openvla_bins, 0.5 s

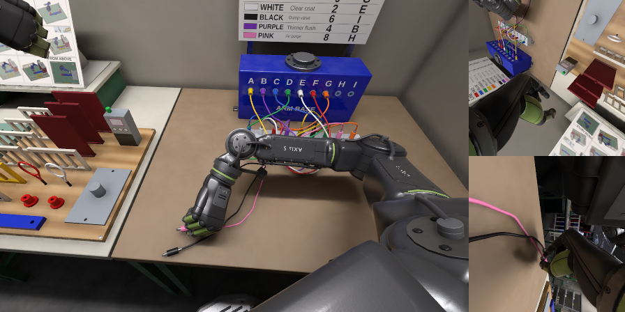R -100 163 488, -71 53 46, 14 75 -65, 0, tips 15 36 124, 16 58 126, 7 44 65, -10 41 57, -22 41 52. L -404 -217 417, -37 -15 92, -84 -37 -40, 14, tips 15 -26 124, 15 -68 126, 6 -43 74, -10 -40 66, -21 -39 60. Base. Head -26 49. Camera 505, 0 -66 -75

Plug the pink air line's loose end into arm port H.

167 83 117 116 152 172 0 127 119 133 126 137 134 128 129 127 127 130 127 128 128 128 128 128 128 128 128 128 37 128 128 128 128 128 128 128 128 128 128 128 128 128 128 128 128 128 128 128 128
